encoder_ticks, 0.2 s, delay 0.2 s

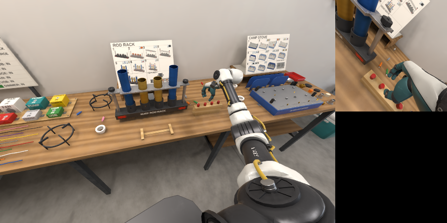R joints 40 48 65 50 -74 -19, 541 -588 144, 0 0 -100, 100 0 0, 34, tips 15 22 124, 24 72 125, 7 72 125, -10 40 66, -21 39 60. Torso joints 344. Base. Head -28 42. Camera 84 -45 649, 63 -35 -70, -47 -88 1
2505,2589,2787,2616,1203,1831,34,15,22,124,24,72,125,7,72,125,-10,40,66,-21,39,60,344,0,0,2048,1730,2526

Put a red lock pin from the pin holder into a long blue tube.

2477,2561,2733,2616,1273,1788,35,15,22,124,23,72,125,7,72,125,-10,40,66,-21,39,60,344,0,0,2048,1731,2526
